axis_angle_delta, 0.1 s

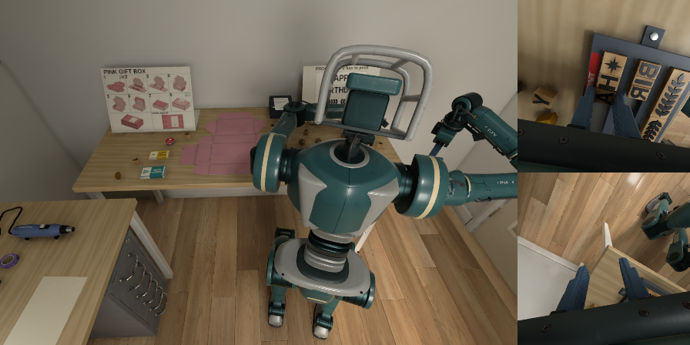R 341 -359 147, 1 0 -100, -86 50 0, 42. L 424 -113 34, -1 0 -100, -96 -27 0, 25. Base. Camera -510 112 801, 67 16 -72, 23 -97 -1

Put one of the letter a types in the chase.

right position: 0.0 0.0 0.0
left position: 0.1 -0.2 -0.2; gripper: 1.9
